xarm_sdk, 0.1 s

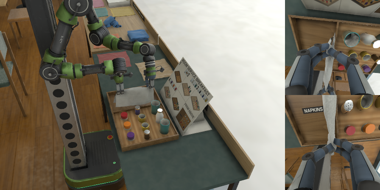R 232 -155 165, 0 -1 -100, 5 -100 1, 0, tips 0 -3 141, 12 8 145, -12 7 144. L 424 -157 165, 0 2 -100, 5 -100 -2, 0, tips 0 -4 141, 12 -15 144, -12 -13 145. Base. Camera 105 -1379 1135, 17 76 -63, 98 -22 -1
right.set_servo_cartesian([232.4, -155.4, 164.6, 179.5, 0.1, 2.7])
right.set_gripper_position(0)
right.move_thumb(0.0, -3.2, 140.7)
right.move_index(11.5, 7.8, 144.6)
right.move_middle(-11.5, 7.3, 144.4)
left.set_servo_cartesian([423.9, -157.1, 164.9, -178.8, 0.1, 2.8])
left.set_gripper_position(0)
left.move_thumb(0.0, -3.7, 141.3)
left.move_index(11.5, -15.2, 144.1)
left.move_middle(-11.5, -13.3, 145.3)
base.move(0.0, 0.0, 0.0)

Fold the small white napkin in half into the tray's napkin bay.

right.set_servo_cartesian([232.8, -162.3, 163.1, 179.2, 0.2, 2.7])
right.move_thumb(0.0, 8.8, 134.5)
right.move_index(11.5, -4.8, 139.0)
right.move_middle(-11.5, -4.7, 138.8)
left.set_servo_cartesian([425.1, -163.5, 164.7, -179.0, -0.1, 3.1])
left.move_thumb(0.0, -17.3, 132.9)
left.move_index(11.5, -5.3, 140.2)
left.move_middle(-11.5, 2.2, 139.2)
